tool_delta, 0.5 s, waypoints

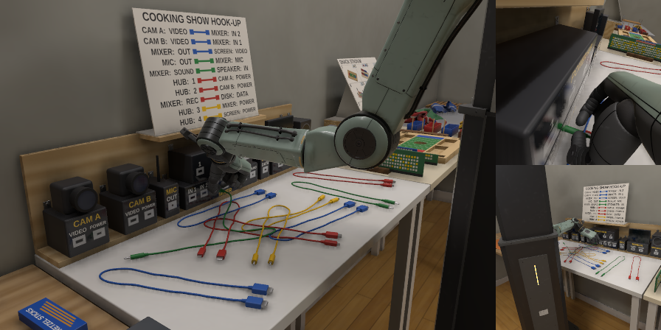R -79 378 1085, -30 90 32, 63 -7 77, 3, tips 20 40 129, 24 70 132, 8 54 76, -13 52 68. Base. Camera 426, 0 27 96, 100 1 0

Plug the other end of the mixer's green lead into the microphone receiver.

R491456443508503484505t502497500i500506499m500498513r500496511 B500500500
